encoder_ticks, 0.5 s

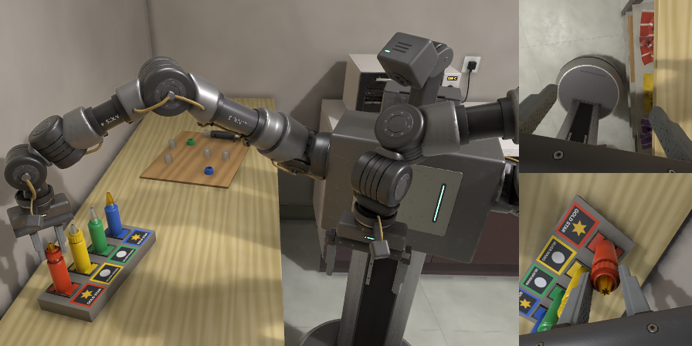R joints -43 146 -34 68 5 60 -100, 488 -693 151, 0 0 -100, 85 -53 0, 32. L joints 138 -5 -105 105 -56 41 -154, 384 -45 214, 0 0 -100, 0 -100 0, 110. Torso joints 621. Base. Camera 972 -28 742, -81 -31 -49, -36 93 1
1558,3704,1657,2817,2108,2727,908,32,3615,1992,854,3245,1405,2510,297,110,621,0,0,2048

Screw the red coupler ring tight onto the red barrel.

1563,3693,1692,2819,2035,2722,1047,22,3615,1991,854,3243,1405,2511,297,110,621,0,0,2048
